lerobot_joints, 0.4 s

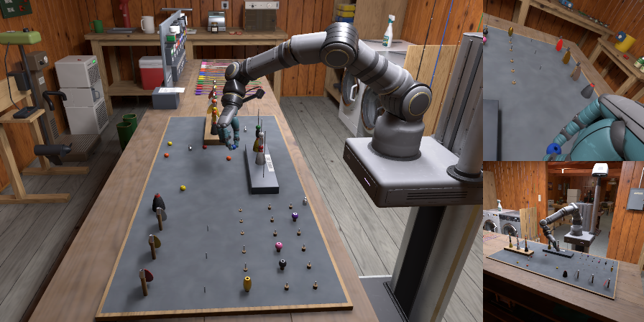R joints -13 51 -46 80 77 81 -91, 541 -12 105, -22 21 -95, 68 73 0, 5, tips 13 26 105, 13 51 105, 5 37 60. Torso joints 582. Base. Camera 572 907 535, -5 -88 -46, -100 6 0
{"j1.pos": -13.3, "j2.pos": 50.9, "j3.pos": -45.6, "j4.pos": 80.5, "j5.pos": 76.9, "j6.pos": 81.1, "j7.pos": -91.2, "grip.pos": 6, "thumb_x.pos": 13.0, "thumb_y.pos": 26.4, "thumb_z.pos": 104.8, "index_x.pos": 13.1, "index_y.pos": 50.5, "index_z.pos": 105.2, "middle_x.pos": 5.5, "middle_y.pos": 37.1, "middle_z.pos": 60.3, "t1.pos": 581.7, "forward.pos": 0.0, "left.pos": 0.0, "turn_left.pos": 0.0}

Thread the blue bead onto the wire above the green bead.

{"j1.pos": -16.0, "j2.pos": 34.5, "j3.pos": -55.8, "j4.pos": 95.5, "j5.pos": 70.9, "j6.pos": 79.5, "j7.pos": -85.3, "grip.pos": 0, "thumb_x.pos": 13.0, "thumb_y.pos": 29.5, "thumb_z.pos": 104.0, "index_x.pos": 13.5, "index_y.pos": 47.9, "index_z.pos": 104.4, "middle_x.pos": 5.4, "middle_y.pos": 37.0, "middle_z.pos": 60.1, "t1.pos": 581.0, "forward.pos": 0.0, "left.pos": -0.1, "turn_left.pos": 0.0}
